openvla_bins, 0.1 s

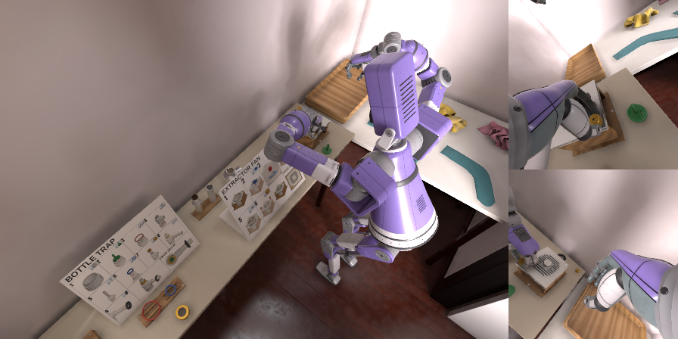R 477 -441 1401, 2 57 82, -86 -41 31, 27, tips 15 26 124, 24 68 125, 6 67 125, -10 40 66. L 304 -189 1491, 2 57 82, -52 71 -48, 18, tips 15 -29 124, 23 -62 125, 6 -62 125, -10 -43 56. Base. Camera 2097, -2 -57 -82

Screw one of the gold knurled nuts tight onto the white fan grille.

128 128 128 128 128 128 72 128 128 128 128 128 128 128 128 128 128 128 128 128 128 128 127 117 113 51 128 130 128 128 127 128 128 127 128 128 129 128 128 128 128
